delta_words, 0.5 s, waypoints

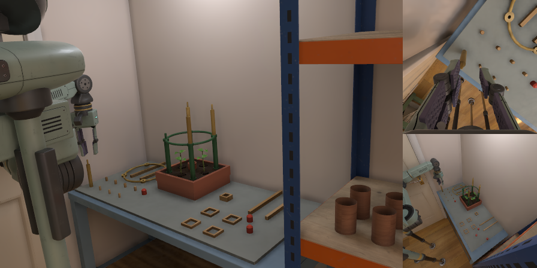R -444 387 1362, 1 100 0, 100 -1 -2, 30. Base. Camera 543, -2 25 97, 100 7 0

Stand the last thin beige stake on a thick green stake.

R left 15 down 9 near 1 cw 1
